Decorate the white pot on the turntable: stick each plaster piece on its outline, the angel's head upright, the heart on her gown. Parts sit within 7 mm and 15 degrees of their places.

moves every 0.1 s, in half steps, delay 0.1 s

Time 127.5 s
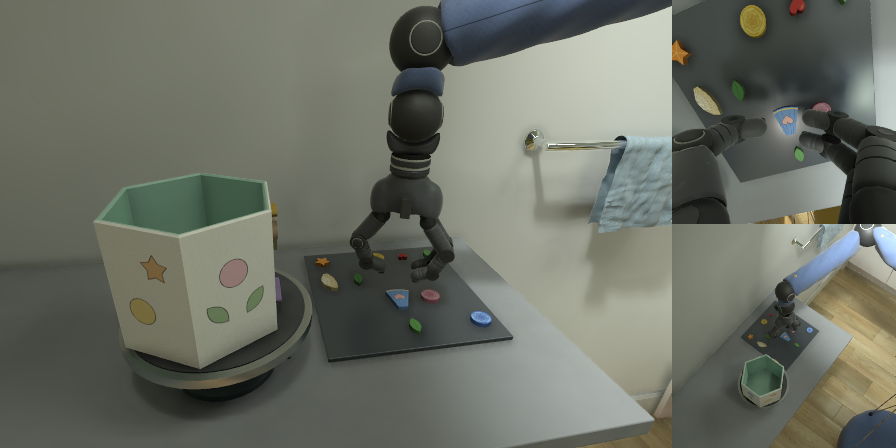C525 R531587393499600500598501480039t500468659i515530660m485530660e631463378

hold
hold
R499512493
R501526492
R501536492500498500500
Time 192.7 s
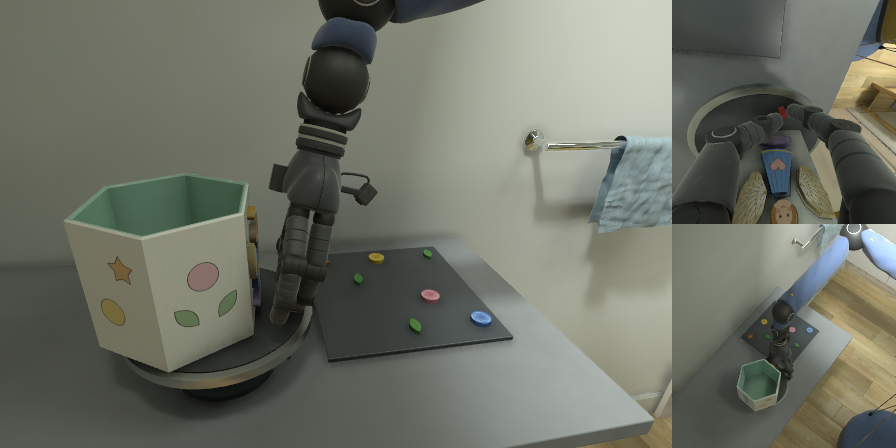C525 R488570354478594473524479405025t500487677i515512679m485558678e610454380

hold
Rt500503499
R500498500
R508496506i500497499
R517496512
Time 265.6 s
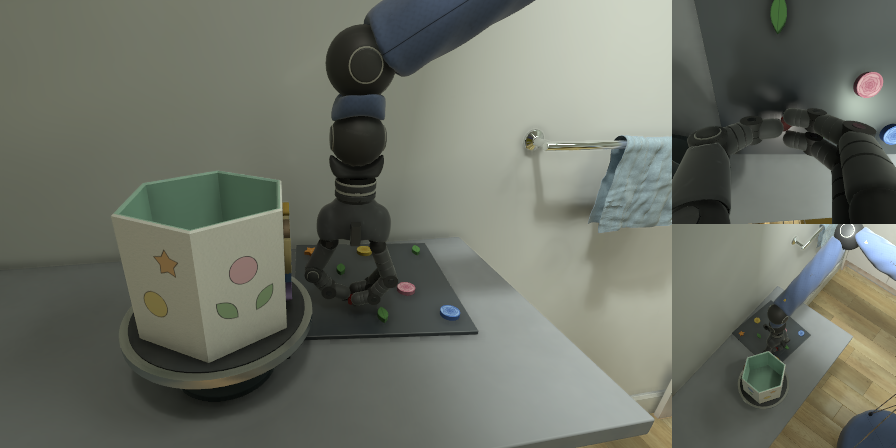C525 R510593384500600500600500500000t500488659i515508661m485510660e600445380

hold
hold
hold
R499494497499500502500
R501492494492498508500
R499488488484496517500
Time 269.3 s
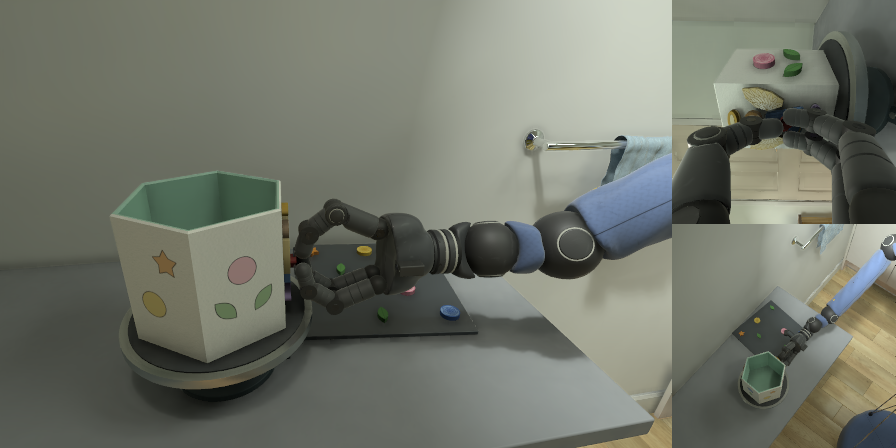C525 R491561359401499486500600495000t500487659i515508661m485510660e667497359

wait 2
Rt500502499i500500499m500500499
Rt500497499i500505499m500504499
Rt500495500i500508500m500507500
Rt500494500i500509500m500507500
Ri500505500
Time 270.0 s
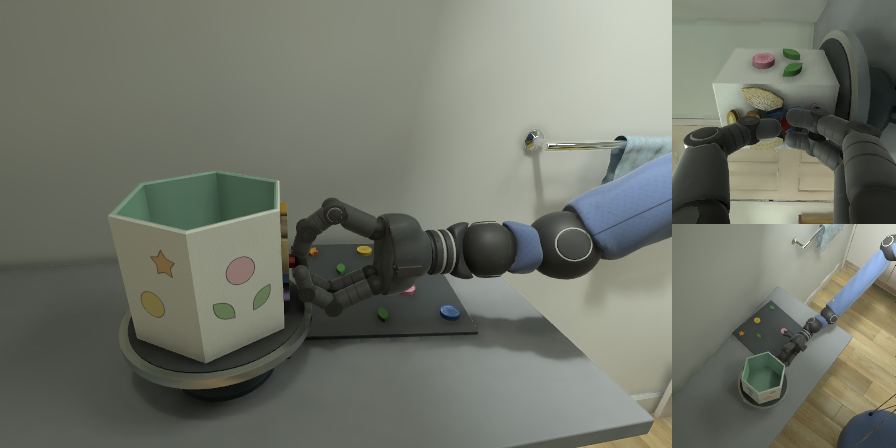C525 R490561358401499486500600495007t500484658i515514660m485514660e666497360

Ri500502500
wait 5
Rt500498500i500503500m500502500
hold
Ri500502500
hold
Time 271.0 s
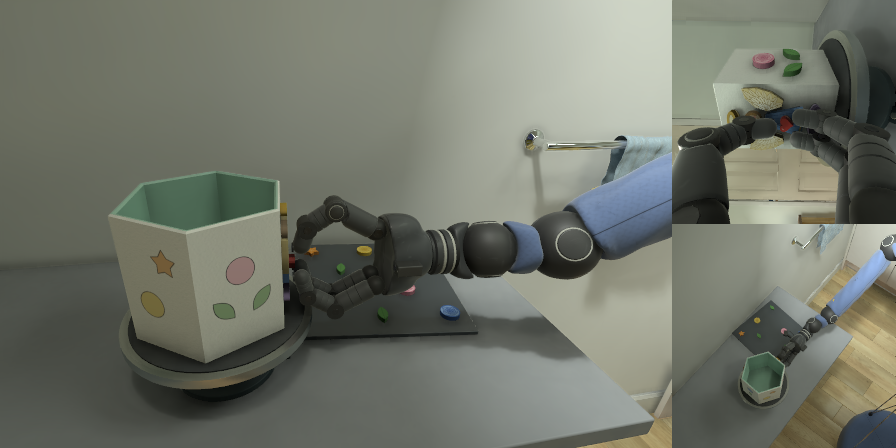C525 R490561358401499486500600495017t500480658i515519660m485519660e666497359

R507496499
R519498502
R522498501
R512498499
hold
hold
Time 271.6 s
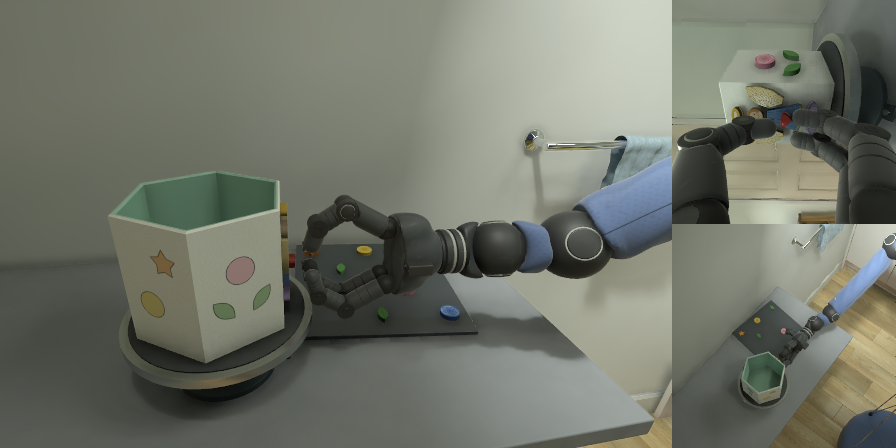C525 R494561359401499486500600495017t500479658i515519660m485519660e669496359

R512498497487502499500
R526500496471504496500
R531502494449504493500
R525504489429506493500e529512480
R521506487414508492500e525516478
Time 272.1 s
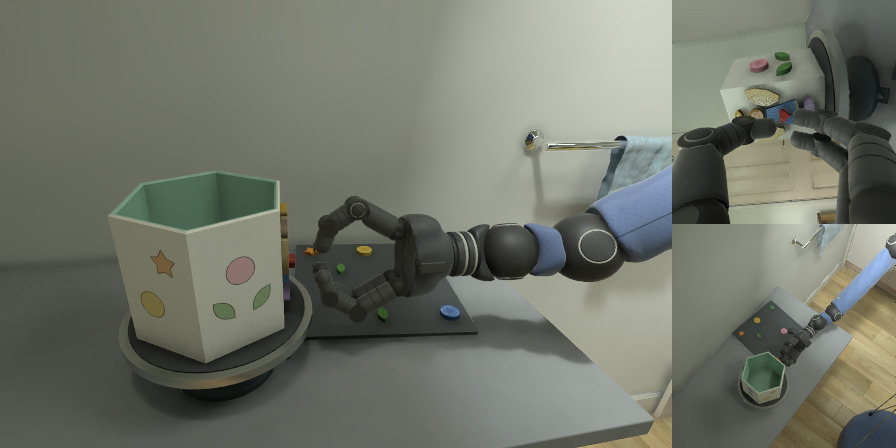C525 R498562359401499488502597475017t500479658i515519660m485519660e673497356

R516506488406510491500
R515506487403510492500
R513506486402510494500
R513508486402508498500
R511508485404510499500e517524477
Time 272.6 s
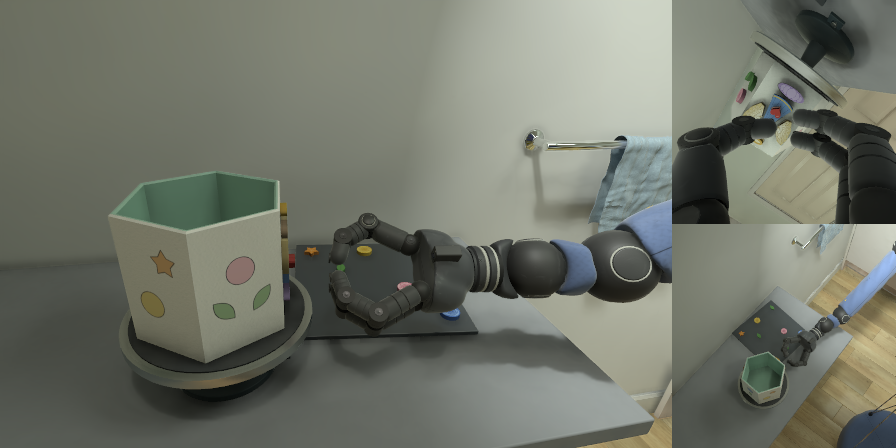C525 R502564356400500497503545411017t500479658i515519660m485519660e680502350

R512510483403510501500e516522479
R510510483403510503500e517522477
R508512482402508505500
R505510483402508505500
R505512483403508507500
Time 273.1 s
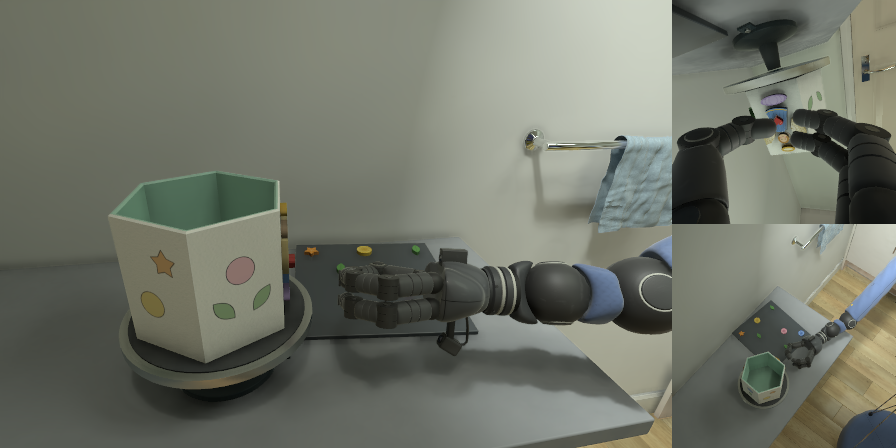C525 R505567353400499505495459409017t500479658i515519660m485519660e684508344

R503512484402510509500e509528475
R500512485404510510500
R498512484403510512500
R497514483404510514500
R497514483403510516500e501534472
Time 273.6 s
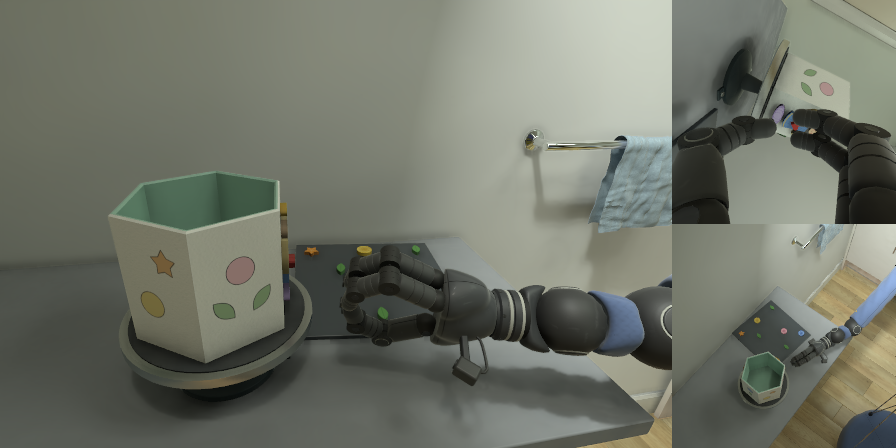C525 R506571350401500514497403476017t500479658i515519660m485519660e686516337

R494514484405508517500e500532476
R491514485404508519500e499536473
R490514487403510521500e497538468
R490512489405510521500e497536468
R487512490406508524500e494538469
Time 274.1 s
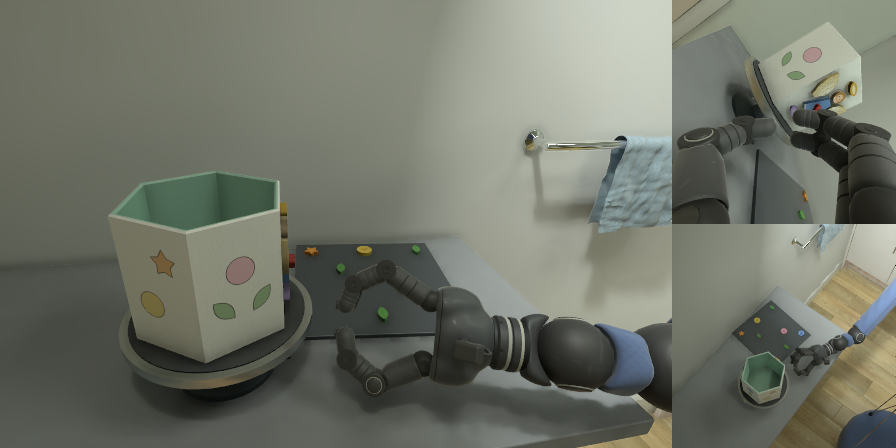C525 R505576347403500522514420559017t500479658i515519660m485519660e686526329

R484514491406506524500
R480514491413506523500
R472514494426504520500
R466510502452502514500
R465506511480498506500
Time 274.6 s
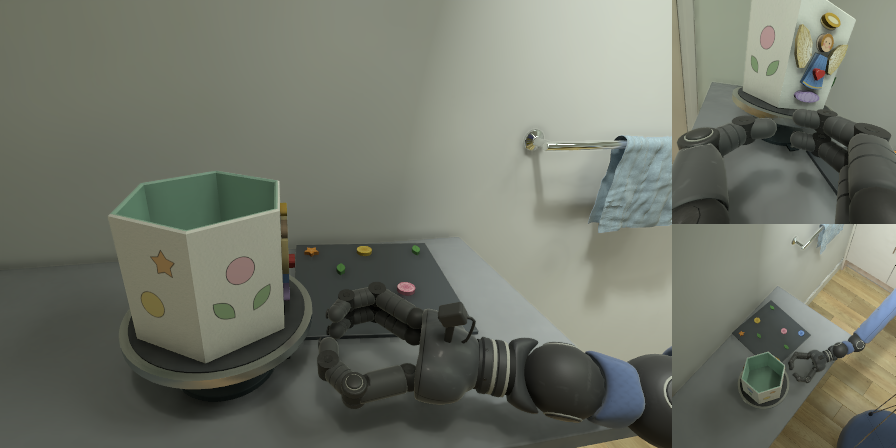C525 R500580345404500528528490596017t500479658i515519660m485519660e683536321

R475500522495492502500e481490524
R491498531500482500500e493468541
R500496548501470498500
R501498562501460498500
R495496575501454498500t500499502
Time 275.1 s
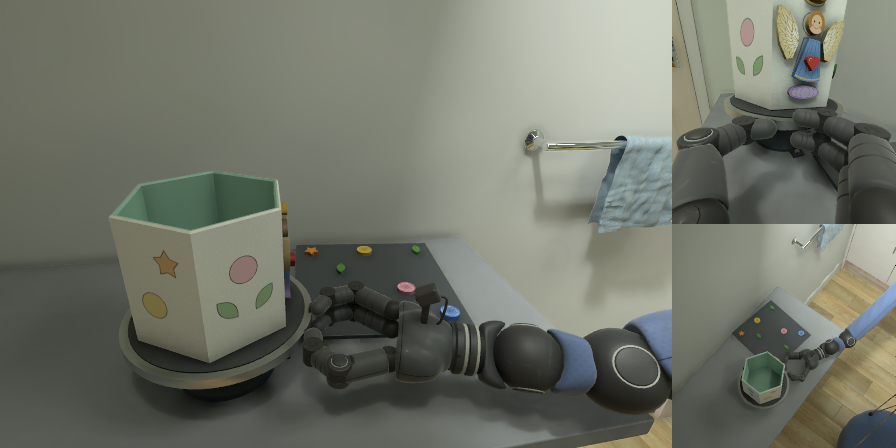C525 R495581351401499516516500599017t500480657i515519660m485519660e679533328

R487496575501450498500t500499503
R476496575503450499500e423454580
R467496571501450498500t500498504
R459496563501454498500t500497504
R457494553501458498500
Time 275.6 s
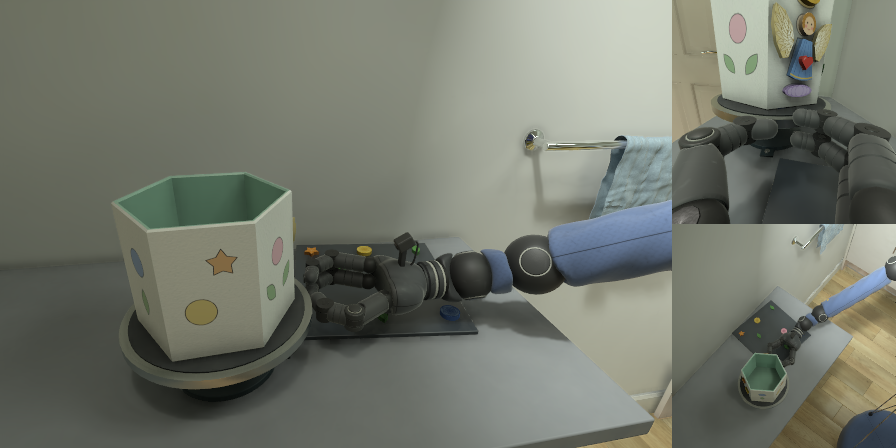C525 R493581370404499473473500596015t500481657i515519660m485519660e664521347

R466492537503468499500t500496504
R479490528503478499500t500496504
R504486521t500496503
R529476519
R557462514t500500499
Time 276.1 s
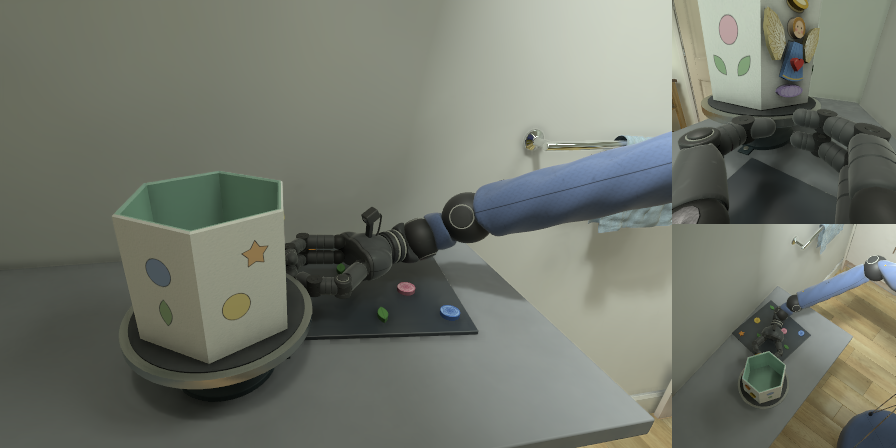C525 R488580380414499450450500586019t500478661i515519660m485519660e643514358

R571446507500502500500t500502498
R569444498500500500500t500502498e568462499
R555450489500494500500
R530468491
hold
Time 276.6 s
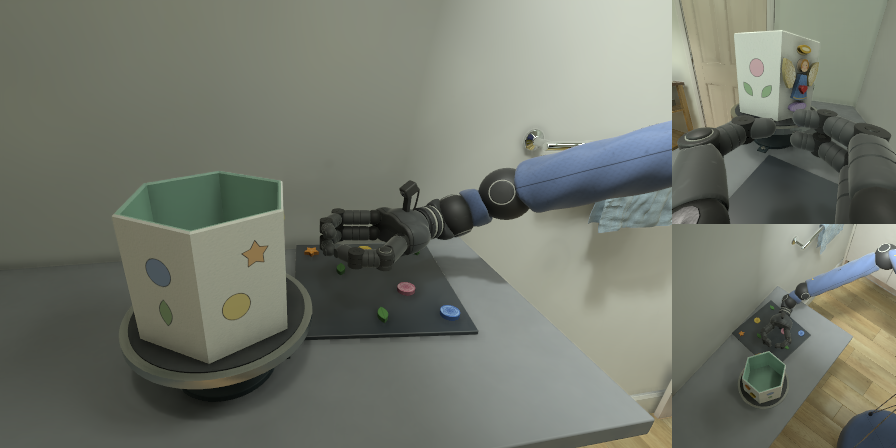C525 R503568382414500449449500586018t500479659i515519660m485519660e659505358

R500498496
hold
hold
hold
R506492496500498500500
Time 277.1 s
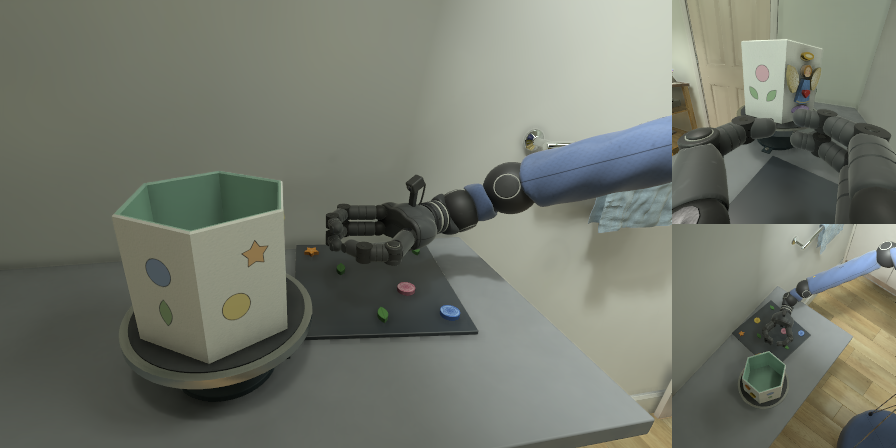C525 R505567382414500448448500586018t500479659i515519660m485519660e660504358

R511486494500496500500
R509488495500496500500
hold
hold
R499496497507498494500t500501499
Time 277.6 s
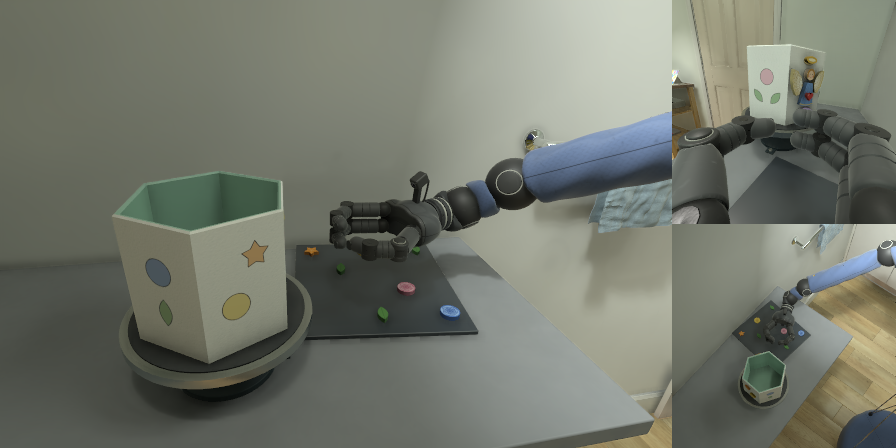C525 R507566381415499447447500585018t500479659i515519660m485519660e661503359

R501498498514496489500
R503498497523494482500t500501500
R505506493532490477500e490426533
R509512491542486470500e482426536
R512520488548480466500e473436532
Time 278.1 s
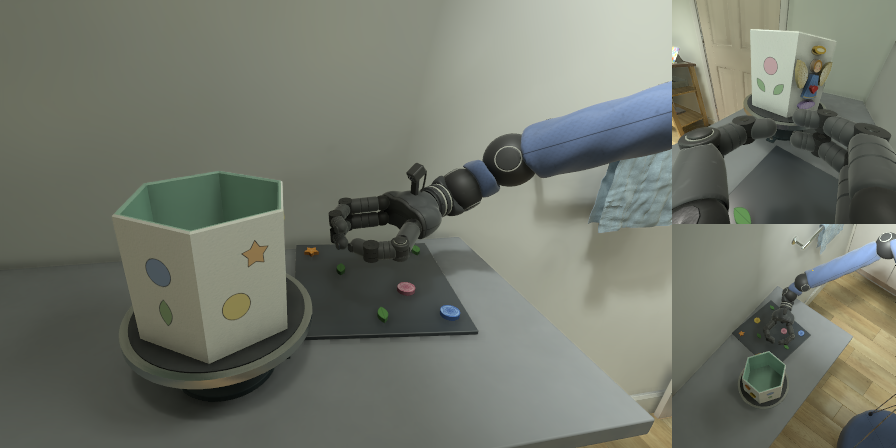C525 R507567381419517445443494582017t500480659i515519660m485519660e660491364

R517526486555474465500e464434532
R523530484557470466500e453424536
R526532490557468466500e444418538
R527532492557466466500
R528532495557464466500
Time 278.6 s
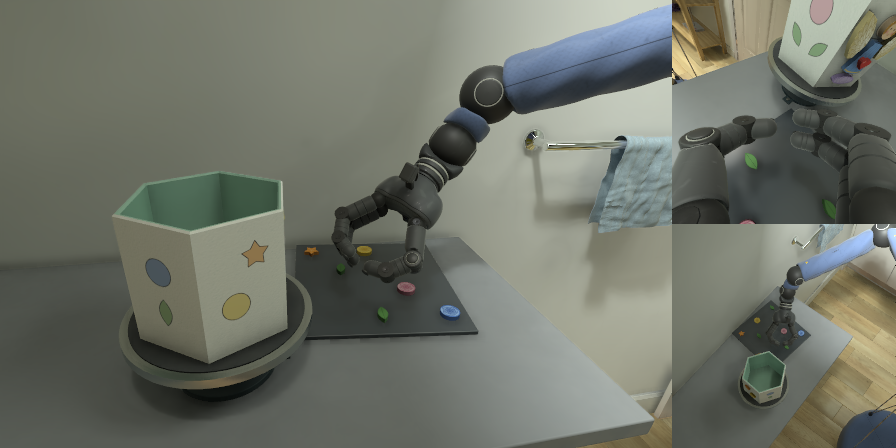C525 R513576378441562448424478561017t500480659i515519660m485519660e653473372

R527528499556462468500
R523524502554460467500
R520520500551458468500e412444522
R513514499551458468500e409444519
R509508500549460469500e401452515
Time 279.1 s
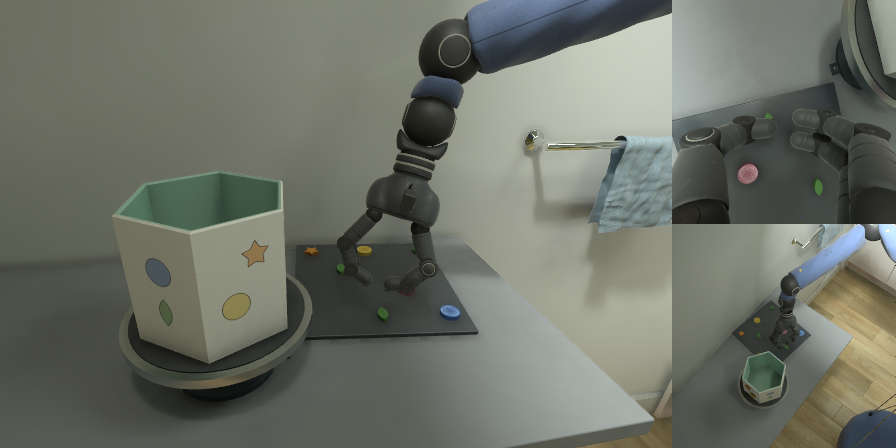C525 R521585379476593473404482521017t500480659i515519660m485519660e637458378

R504506495540466474500e410468511
R498500495529474480500
R498506495516486488500
R497506497
hold
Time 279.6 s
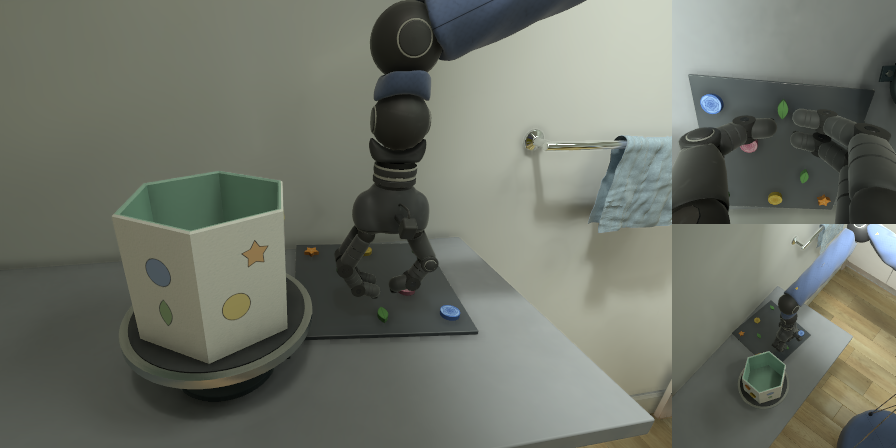C525 R522587380499600499400499491017t500480659i515519660m485519660e619449380

R499500497
hold
hold
hold
hold
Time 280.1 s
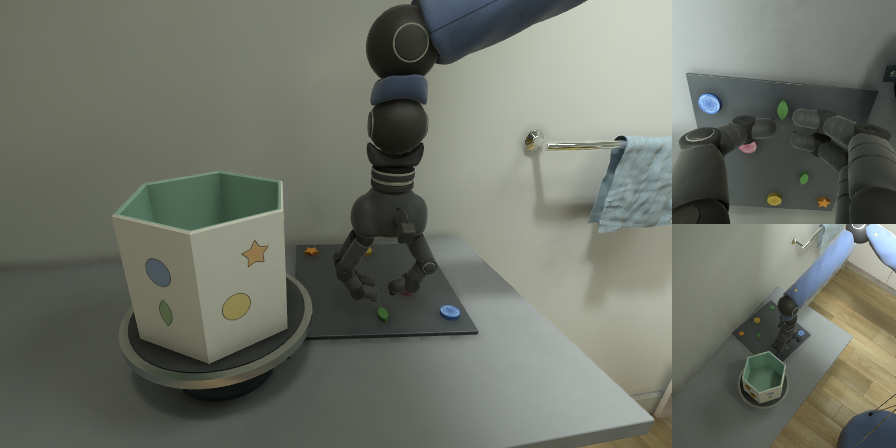C525 R522588380499600500400499491017t500480659i515519660m485519660e618450380

R503512493
R505526489500502500500
R503534488
R499532493500502500500
R500524496
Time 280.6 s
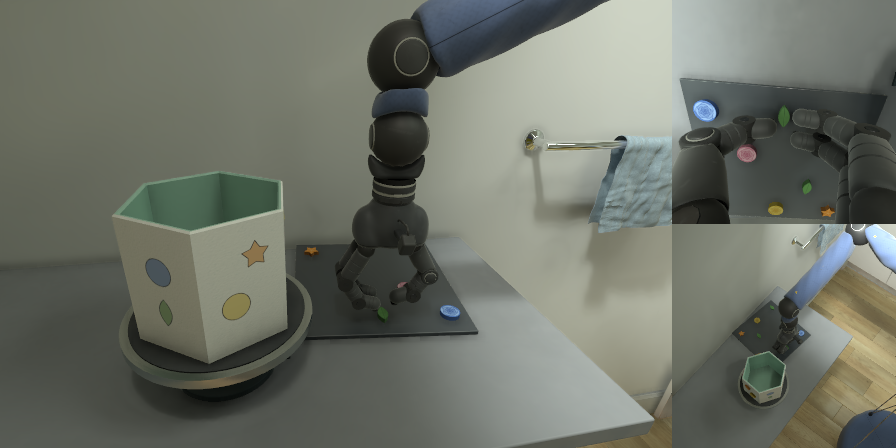C525 R523593379500600500400500492017t500480659i515519660m485519660e618453380

R499514497
R499506497
hold
R502498496
hold
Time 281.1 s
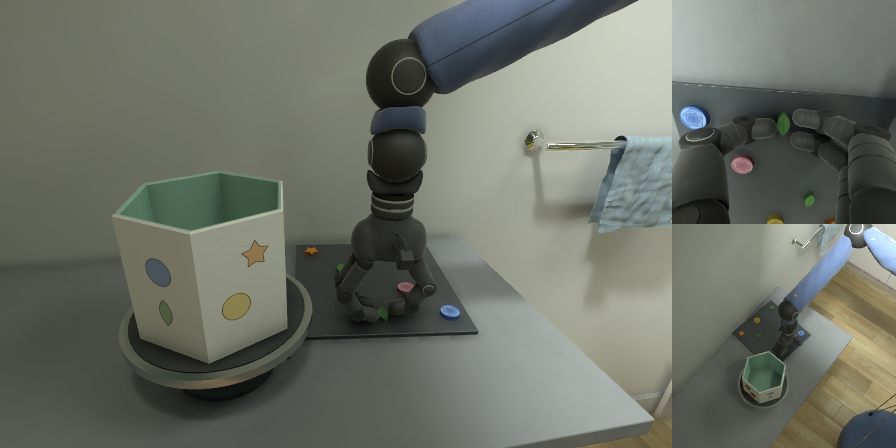C525 R523598379500600500400500493017t500480659i515519660m485519660e617456380

hold
hold
Rt500505500i500495500m500495500
hold
Ri500495500m500495500
Rt500500499i500495500m500495500
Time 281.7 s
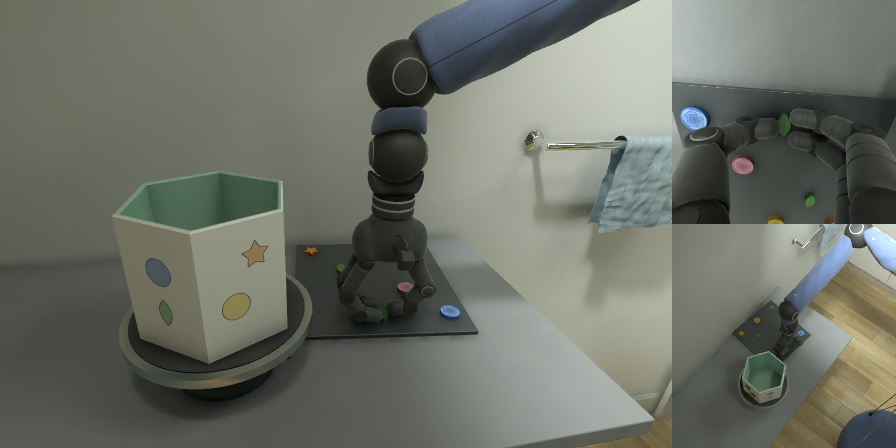C525 R523598378500600500400500493009t500484659i515515660m485515660e617456380

Rt500499499i500495500m500495500
Ri500499500m500501500
Rt500502499i500500499m500499499
Rt500504498i500499498m500498498
hold
Ri500497499
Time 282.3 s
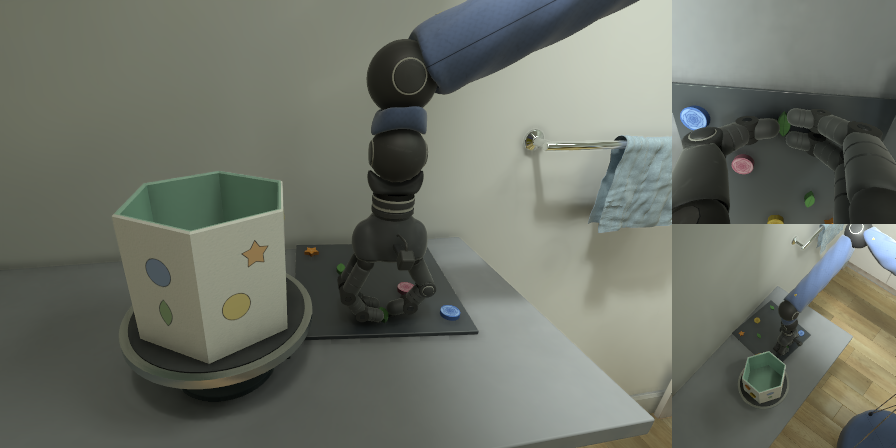C525 R523598378500600500400500493007t500483658i515513660m485514660e617456380

R499496497
hold
R499492497
R499488497e497490501
R499476497
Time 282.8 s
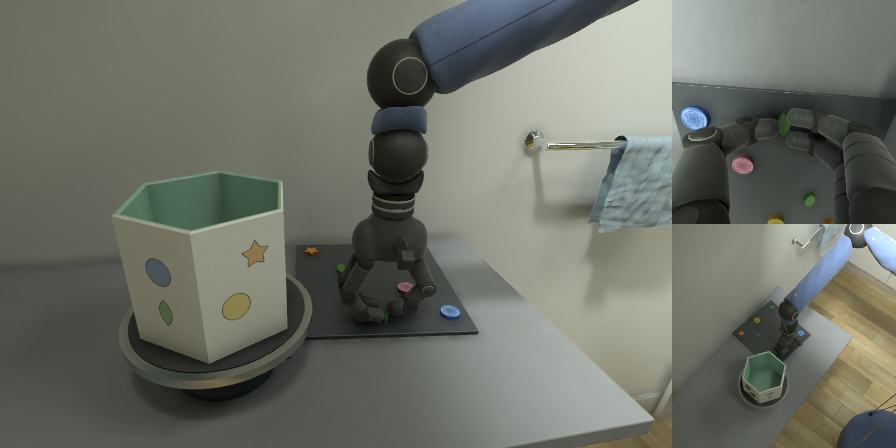C525 R523597378500600500400500493007t500483658i515513660m485514660e617456380

R499462497
R497448497500494511500
R495442491499482528500
R495444487498474543500t500504498m500497498e630482487
R494452484498470554500i500497498m500496498e648494478
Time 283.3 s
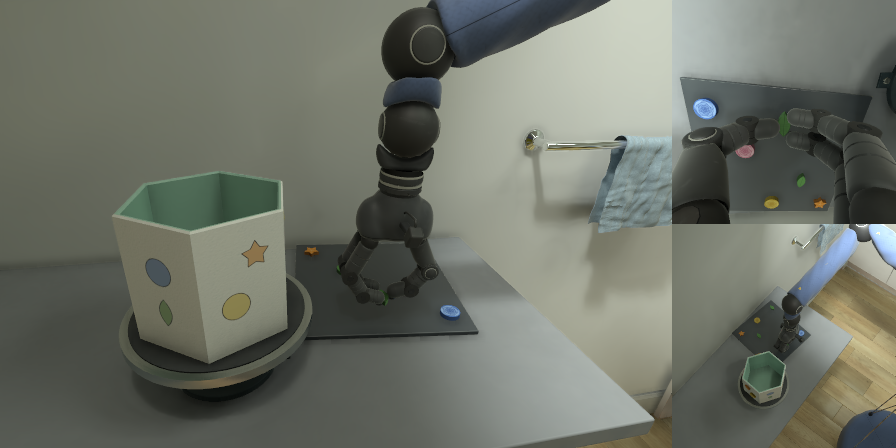C525 R522587378491600499401491487007t500483658i515513660m485514660e627450380

R488460482500466559500t500505498i500496498e654516468
R487466479503466563500
R483464479508468565500
R483468479512470567500
R479468478514472567500
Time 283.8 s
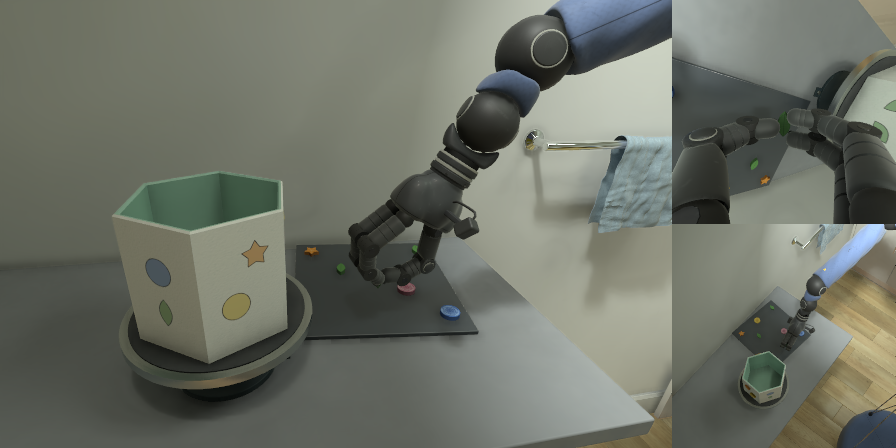C525 R518577373445583492425447460007t500483659i515513660m485514660e662454372

R479472478518476567500e573560458
R475474478520480568500e548564466
R472478479522482569500e525574474
R470482480524486570500e503588479
R465482480525490568500e482594486
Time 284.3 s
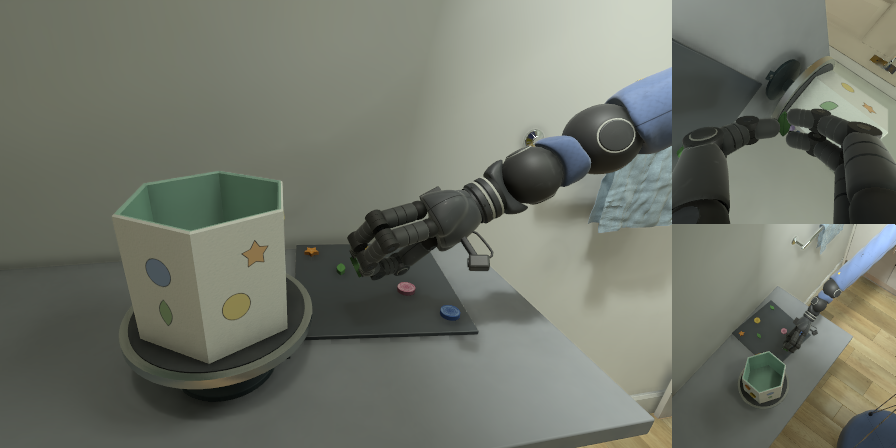C525 R511569368410543487474426438007t500483659i515513660m485514660e678469363

R461484479523494561500
R458486477518498547500
R461488480512502532500
R469494486506502516500
R482496492i500497499
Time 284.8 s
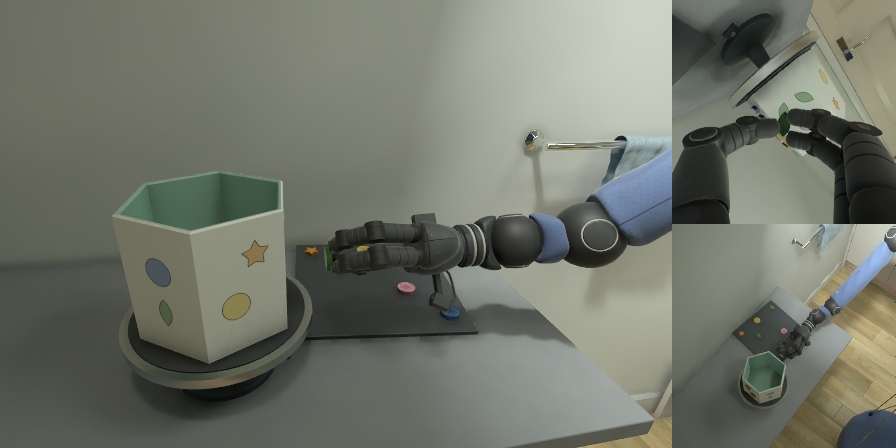C525 R501564364401502486509435425007t500483659i515513660m485514660e671488361

R491496496t500504498m500497499
hold
R499500497
hold
hold
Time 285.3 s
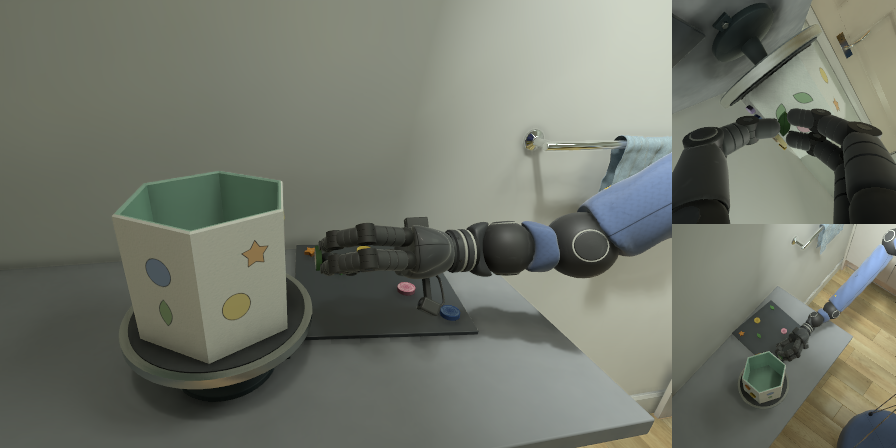C525 R499564363401500486511436424007t500484659i515513660m485514660e668491361

hold
R482498496
R466498498502502501500
R457498498
R460498496e465512509
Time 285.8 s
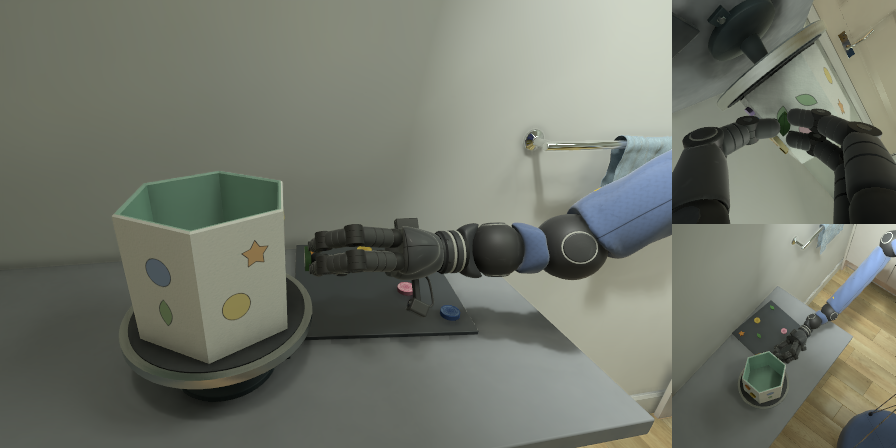C525 R494564363401499487511436424007t500484659i515513660m485514660e666492362

R469496495500502500500e474506508
R482496496
R489496495
R493496497
hold
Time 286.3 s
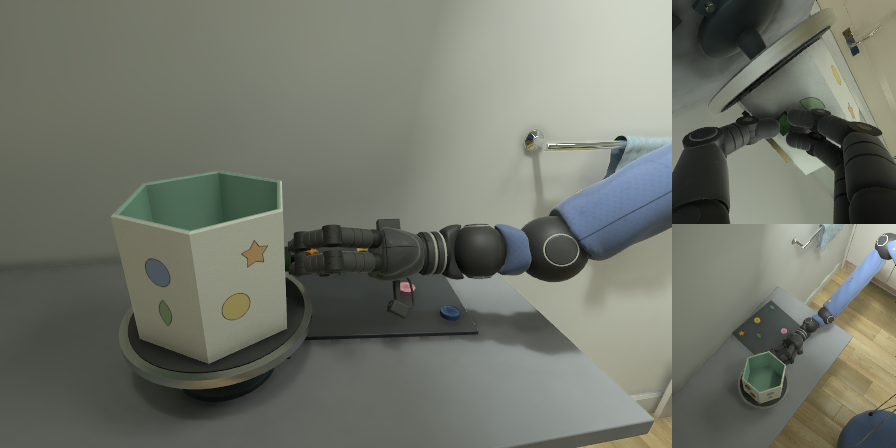C525 R489564363401499488510436424007t500484659i515513660m485514661e660494363

Rt500505497m500496498
R497496497
Ri500496498
Rt500504497i500497498m500497498
Rt500501499i500499499m500499499
Rt500499500i500501500m500501500
Rt500498500i500503500m500503500
Rt500496500i500504500m500504500
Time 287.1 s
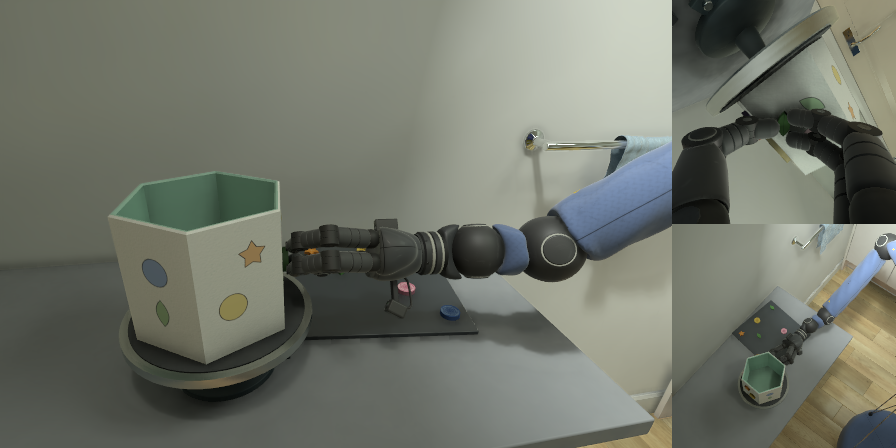C525 R488564363401499488510436424008t500483659i515513660m485514660e660494363

Ri500506500m500505500
Rt500498500i500504500
Rm500502500
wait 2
R501498498
R513498499499498497500
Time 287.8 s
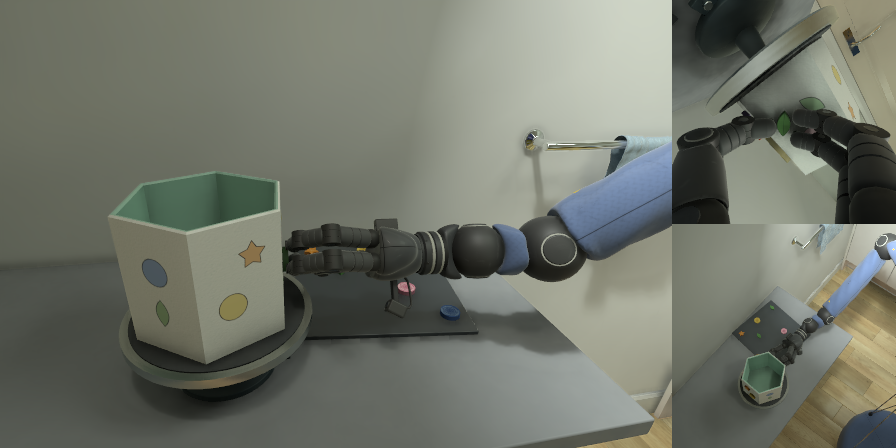C525 R488564363401499488510436424017t500479659i515519660m485519660e660494363

R527496503495498491500
R531498509485494474500
R525502518476490456500
R521510536470492443500e503404528
R519518550469496436500e485398533
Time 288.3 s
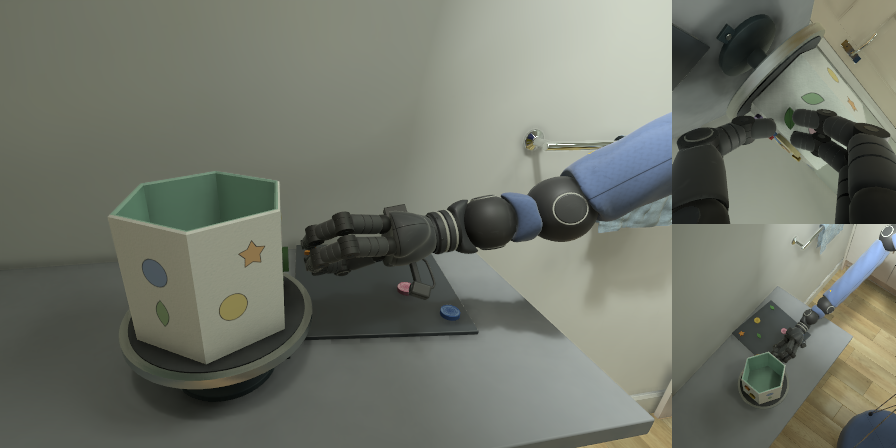C525 R494565366403519482498426433017t500479659i515519660m485519660e665484365

R520526568472502431500
R520532579474508430500
R521536590480516428500
R519536596484520427500
R517534599488526429500e381432537
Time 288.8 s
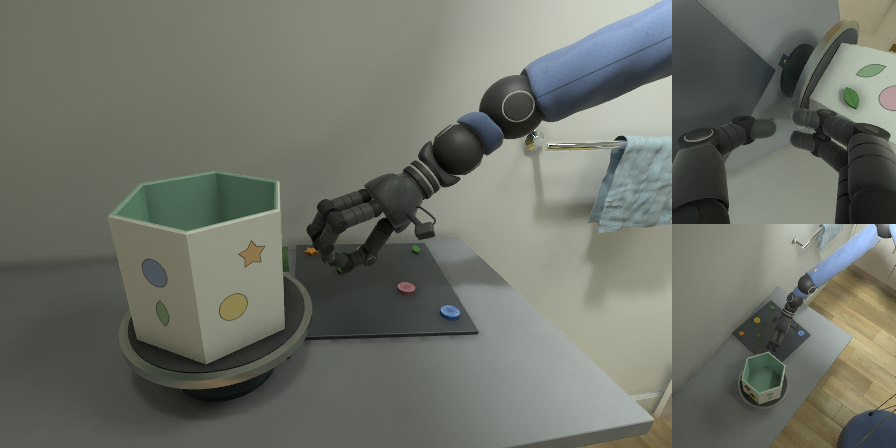C525 R500576386427565478449427454017t500479659i515519660m485519660e656463373

R514534596491530431500e360438534
R511528588498534431500
R507522578503538434500
R505514563509542436500
R501508547511542441500
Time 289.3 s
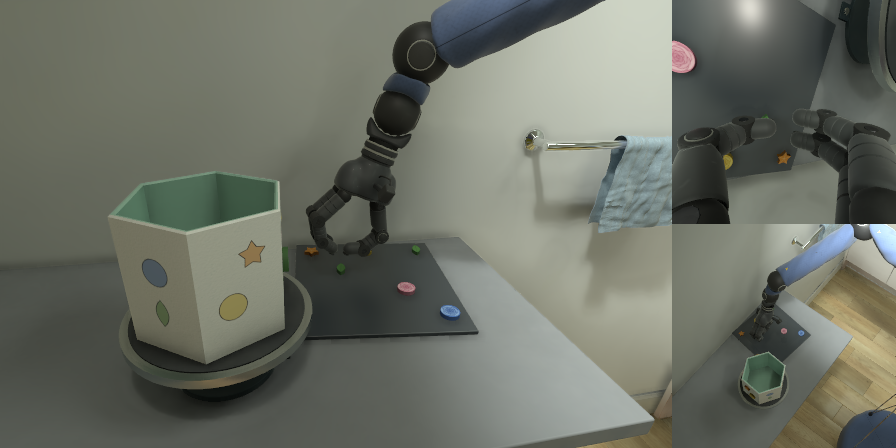C525 R505585410469594489408467480017t500479659i515519660m485519660e624449380

R498502525513536451500
R498500510513528462500e381492491
R497500501508516477500
R496504498
R500506496502502496500
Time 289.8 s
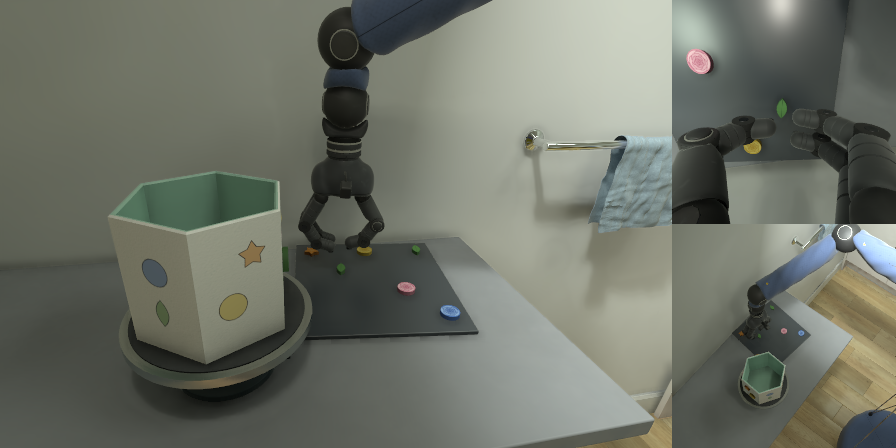C525 R506587415499600500400499503017t500479659i515519660m485519660e596445379

R499502497
hold
hold
hold
hold
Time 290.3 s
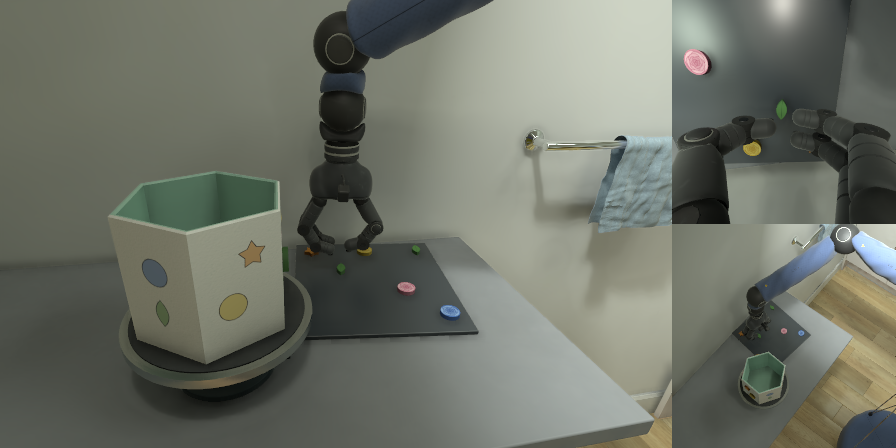C525 R506588415500600500400500503017t500479659i515519660m485519660e594446379

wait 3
R501496498
hold
hold
R500496496
hold
R501504494
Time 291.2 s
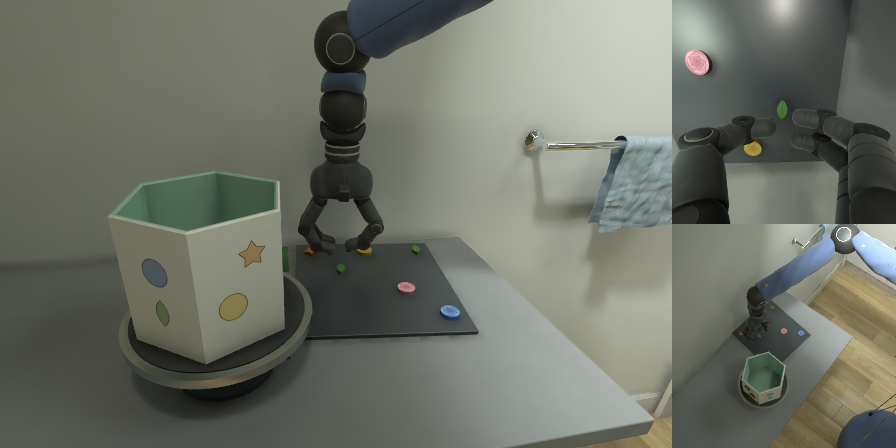C525 R506588415500600500400500503017t500479659i515519660m485519660e594446379

R503518493
R504530491500502500500
R504534491
R501530492
R501520494
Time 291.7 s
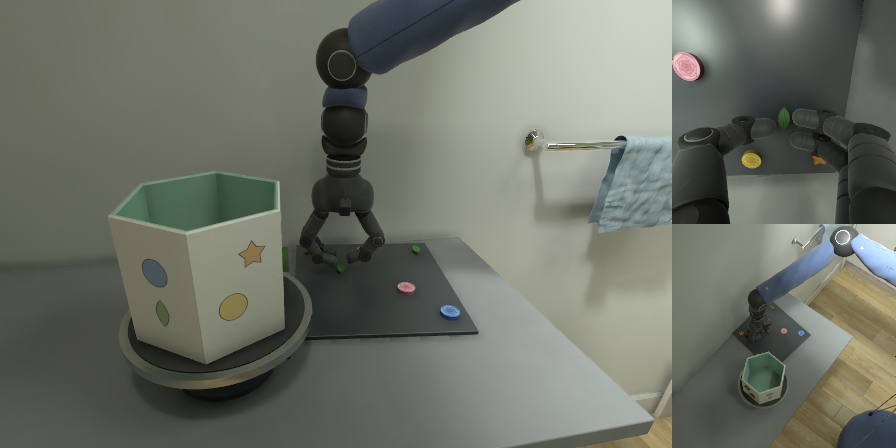C525 R507595414500600500400500504017t500479659i515519660m485519660e594450379

R499510497
hold
hold
hold
Rt500506500i500495500m500495500
hold
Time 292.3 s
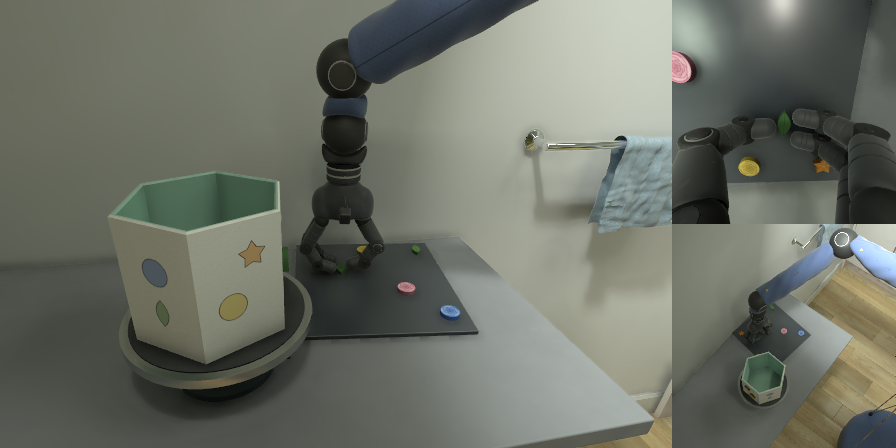C525 R507597414500600500400500504017t500479659i515519660m485519660e593452379

Rt500505500i500495500m500495500
Rt500499500i500495500m500495500
Ri500495500m500495500
R500498496500502500500t500500499i500499499m500499499
R502498496t500503498i500499498m500499498
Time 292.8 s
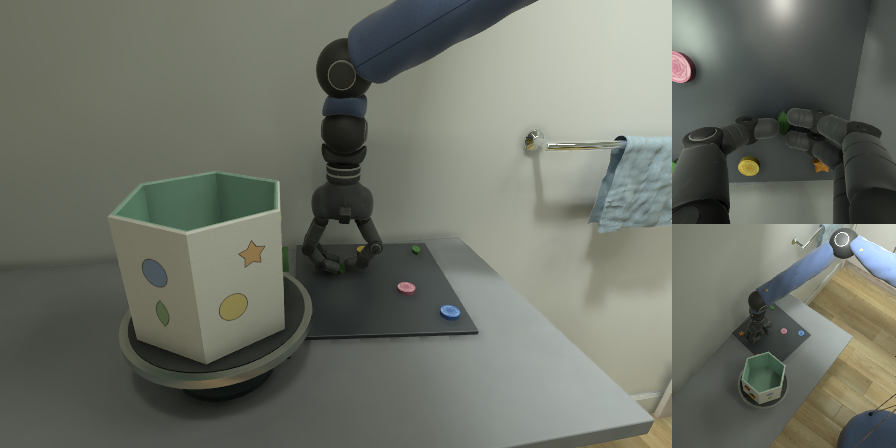C525 R507597414500600500400500504007t500482659i515512661m485512661e593452379

Rt500505498i500498498m500498498
Rt500505498i500497498m500496498
hold
Ri500496498
R499496497
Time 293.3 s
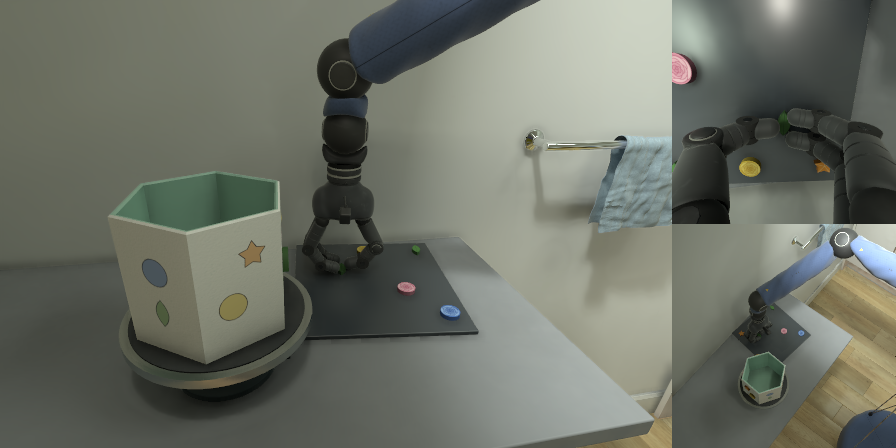C525 R507597414500600500400500505007t500483659i515513660m485513660e594453379

R499492497
R499486497e496496498
R500474496e498484499
R500460489
R501452472499502508500
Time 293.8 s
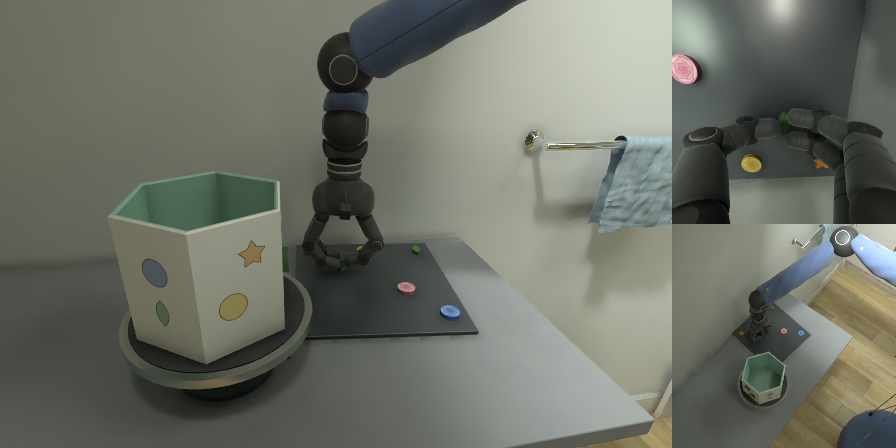C525 R507594413500600500400500505007t500483659i515513660m485513660e594450379

R504452447497508523500
R507456435494516534500
R506462437490520543500e646508501
R504470441487520549500e650520492
R504474441484520552500
